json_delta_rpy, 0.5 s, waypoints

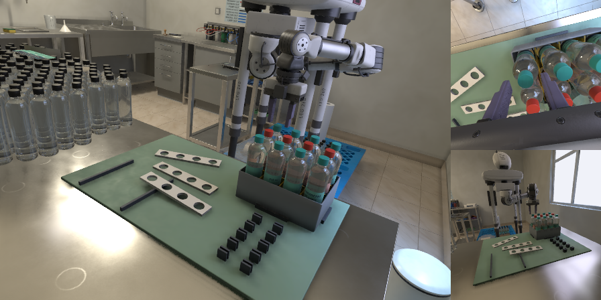R 487 201 224, 0 0 -100, 0 100 0, 47. Base. Camera 1297 517 513, -77 -47 -43, -56 82 11

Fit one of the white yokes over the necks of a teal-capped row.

{"arm": {"position": {"x": -0.3, "y": 0.5, "z": 32.8}}, "base": {"forward": 0.0, "left": 0.1, "turn_left": 0.0}}
